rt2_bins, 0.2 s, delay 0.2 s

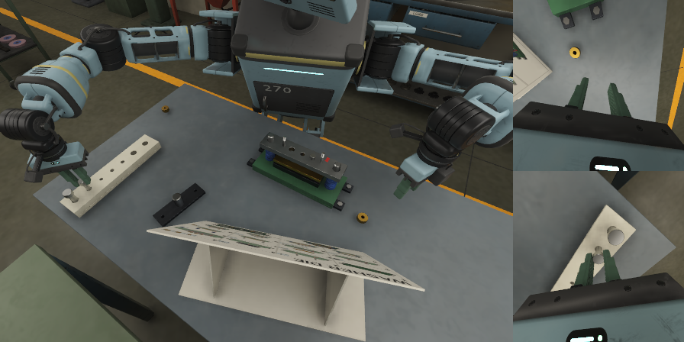R 555 -531 70, 0 0 -100, 47 -88 0, 19. L 446 319 131, 0 0 -100, -67 74 0, 37. Base. Camera 855 52 650, -59 -15 -79, -22 98 -2

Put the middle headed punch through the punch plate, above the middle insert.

0 127 131 150 128 128 128 254 128 128 128 128 128 128 170 128 128 128
